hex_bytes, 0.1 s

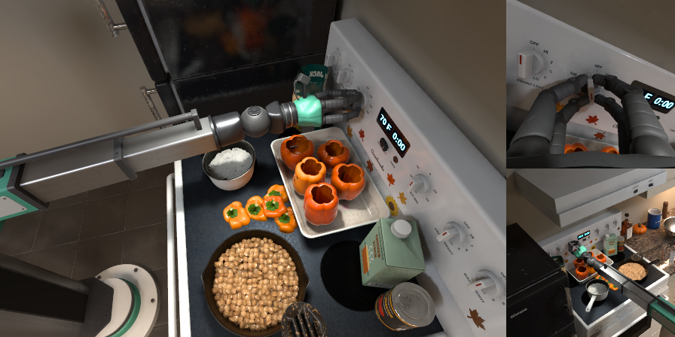R 211 449 505, 98 0 20, 19 -40 -90, 4, tips 18 -10 147, 18 9 145, -18 12 146, -18 -8 145. Camera 683, -6 81 58, 100 8 0

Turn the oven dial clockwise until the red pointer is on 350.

8008008008037FF823FFF800800800800800800800800800800800800
